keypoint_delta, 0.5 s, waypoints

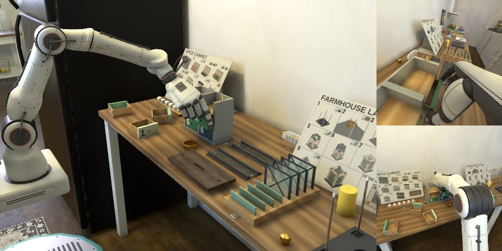R 39 581 1456, 34 91 22, 53 1 -85, 76, tips 21 0 177, 21 132 178, 9 61 102, -14 58 88, -31 56 81. Base. Camera 694, -1 39 92, 100 2 0

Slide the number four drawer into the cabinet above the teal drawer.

R506507443499502497485508489t500500500i500500500m500501503r500498505l501500503 B500500500
